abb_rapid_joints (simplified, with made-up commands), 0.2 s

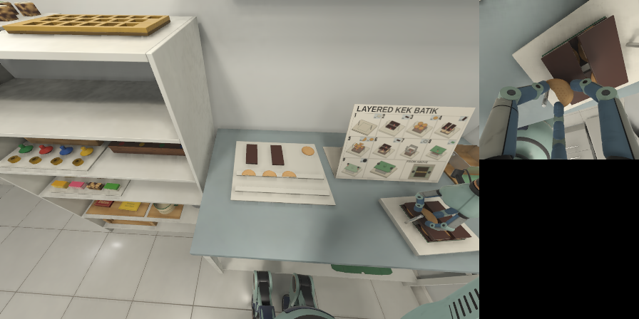R joints 51 18 101 11 55 85, 295 -367 900, 0 0 -100, -78 -62 0, 38, tips 0 -26 146, 25 14 147, -24 13 146. Torso joints 154. Base. Camera 59 216 1400, 64 5 -76, 8 -100 0
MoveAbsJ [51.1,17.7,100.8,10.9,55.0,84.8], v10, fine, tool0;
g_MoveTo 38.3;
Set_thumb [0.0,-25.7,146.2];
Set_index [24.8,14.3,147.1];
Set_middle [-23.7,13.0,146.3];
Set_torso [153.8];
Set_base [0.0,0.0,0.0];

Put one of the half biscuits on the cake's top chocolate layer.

MoveAbsJ [51.3,18.7,101.7,11.6,52.9,82.0], v80, fine, tool0;
g_MoveTo 23.4;
Set_thumb [0.0,-23.3,145.5];
Set_index [17.9,10.4,145.0];
Set_middle [-19.6,12.5,145.2];
Set_base [0.0,-0.1,0.0];
